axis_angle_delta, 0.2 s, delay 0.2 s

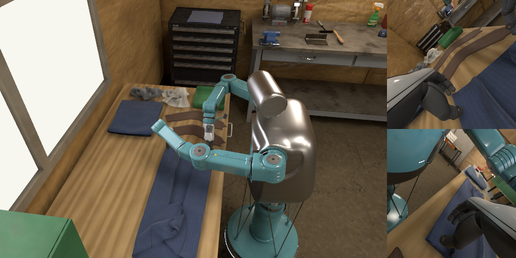R 372 -91 872, 0 0 -100, 1 100 0, 38, tips 15 21 124, 21 74 125, 4 73 125. L 596 -96 871, 0 0 -100, 1 100 0, 38, tips 15 -20 124, 21 -73 125, 4 -74 126. Base. Camera 310 1082 1979, 10 -76 -64, -99 -13 1

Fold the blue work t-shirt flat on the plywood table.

right position: 0.0 0.1 -0.4; gripper: 3.8; thumb: 0.0 0.0 0.0; index: 0.0 -0.1 0.0; middle: 0.0 0.0 0.0
left position: -0.1 0.1 -0.4; rotation: 0.13 -0.40 0.91 0.1; gripper: 3.8; thumb: 0.0 0.0 0.0; index: 0.0 0.1 0.0; middle: 0.0 0.0 0.0
